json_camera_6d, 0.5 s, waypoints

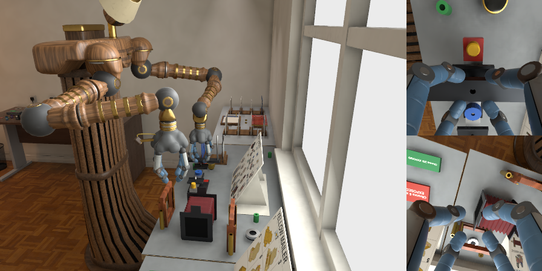R -116 145 1116, 2 94 34, 58 -29 76, 44, tips 0 -32 179, 32 0 179, 0 32 179, -32 0 179. L -12 127 1702, 2 94 34, 80 -22 56, 52, tips 0 37 177, 35 2 177, -2 -35 177, -36 -3 177. Base. Camera 835, -2 -94 -34
{"right": {"position": [-0.116, 0.145, 1.116], "rotation": [-0.813, -0.178, 0.554, 0.581, -0.290, 0.760], "gripper": 0.044, "thumb": [0.000, -0.032, 0.179], "index": [0.032, 0.000, 0.179], "middle": [0.000, 0.032, 0.179], "ring": [-0.032, 0.000, 0.179]}, "left": {"position": [-0.012, 0.127, 1.702], "rotation": [-0.599, -0.260, 0.757, 0.800, -0.219, 0.558], "gripper": 0.052, "thumb": [0.000, 0.037, 0.177], "index": [0.035, 0.002, 0.177], "middle": [-0.002, -0.035, 0.177], "ring": [-0.036, -0.003, 0.177]}, "base": [0.000, 0.000, 0.000]}

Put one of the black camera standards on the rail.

{"right": {"position": [-0.116, 0.145, 1.116], "rotation": [-0.813, -0.178, 0.554, 0.581, -0.289, 0.761], "gripper": 0.044, "thumb": [0.000, -0.032, 0.179], "index": [0.033, 0.000, 0.179], "middle": [0.000, 0.032, 0.179], "ring": [-0.033, 0.000, 0.179]}, "left": {"position": [-0.011, 0.137, 1.705], "rotation": [-0.599, -0.260, 0.757, 0.800, -0.219, 0.558], "gripper": 0.037, "thumb": [-0.001, 0.023, 0.171], "index": [0.018, -0.013, 0.169], "middle": [0.013, -0.016, 0.168], "ring": [-0.016, 0.012, 0.167]}, "base": [0.000, 0.000, 0.000]}
